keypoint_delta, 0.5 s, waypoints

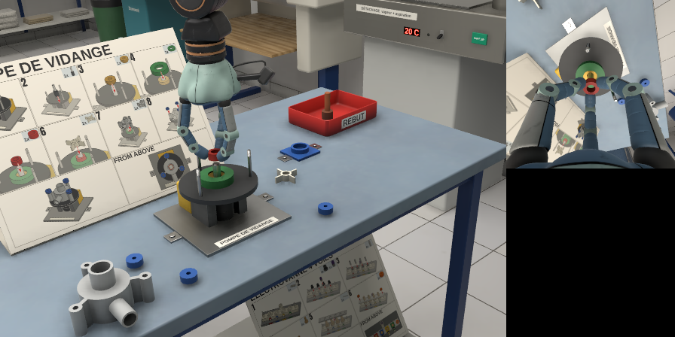R -83 386 861, 0 100 0, -37 0 -93, 19, tips 0 -16 147, 16 9 146, -15 8 147. Base. Camera 514, -2 44 90, 100 5 0

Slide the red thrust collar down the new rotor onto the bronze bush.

R501505500492500487503500514t500509496i490494495m510493494 B500500500
